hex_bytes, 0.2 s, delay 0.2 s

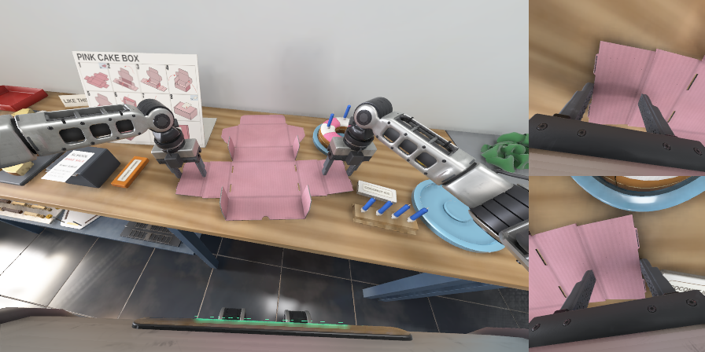R 235 444 367, -7 100 0, 100 7 1, 71. L -234 445 359, 6 100 0, 100 -6 2, 71. Base. Head 2 52. Camera 477, 0 79 62, 100 0 0

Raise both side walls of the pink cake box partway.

7FF71B7388008008005D17FC8E173C8008008005CB800800800800800
